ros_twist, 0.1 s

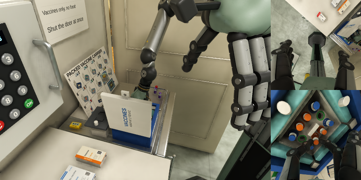R 400 -374 77, 32 6 -95, 93 19 32, 13, tips 0 -15 145, 23 95 136, 0 15 147, -23 97 134. L 406 61 527, 0 0 -100, 0 -100 0, 126, tips 0 76 145, 23 -74 147, 0 -74 147, -23 -74 147. Base. Camera 595 230 665, -26 -78 -57, -95 31 1

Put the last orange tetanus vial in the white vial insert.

right_twist: {linear: {x: 0.004, y: 0.000, z: -0.009}, angular: {x: -0.02, y: 0.03, z: 0.00}}
right_gripper: {position: 0.000}
right_thumb: {thumb_x: 0.000, thumb_y: 0.000, thumb_z: 0.000}
right_index: {index_x: 0.000, index_y: 0.000, index_z: 0.000}
right_middle: {middle_x: 0.000, middle_y: 0.000, middle_z: 0.000}
right_ring: {ring_x: 0.000, ring_y: 0.000, ring_z: 0.000}
left_twist: {linear: {x: 0.003, y: -0.001, z: -0.001}, angular: {x: 0.00, y: 0.00, z: 0.00}}
left_gripper: {position: 0.126}
left_thumb: {thumb_x: 0.000, thumb_y: 0.000, thumb_z: 0.000}
left_index: {index_x: 0.000, index_y: 0.000, index_z: 0.000}
left_middle: {middle_x: 0.000, middle_y: 0.000, middle_z: 0.000}
left_ring: {ring_x: 0.000, ring_y: 0.000, ring_z: 0.000}
cmd_vel: {linear: {x: 0.000, y: 0.000}, angular: {z: 0.00}}
